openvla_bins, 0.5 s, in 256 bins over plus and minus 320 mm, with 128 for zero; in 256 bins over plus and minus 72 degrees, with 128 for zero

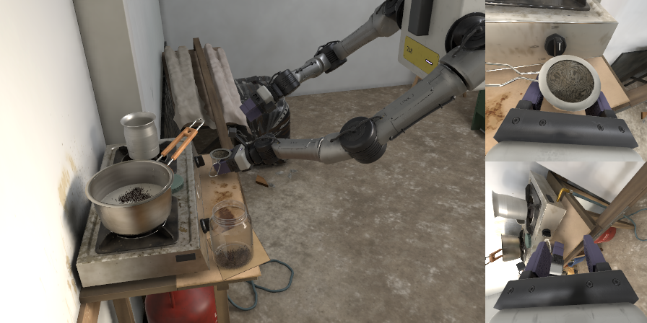R 17 -173 1640, -80 60 7, 29 27 92, 56. L -67 5 1534, -87 26 42, 25 -50 83, 64. Base. Camera 823, -5 -86 -51

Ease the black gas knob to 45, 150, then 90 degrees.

120 154 105 105 138 142 152 136 145 98 128 128 128 152 128 128 128
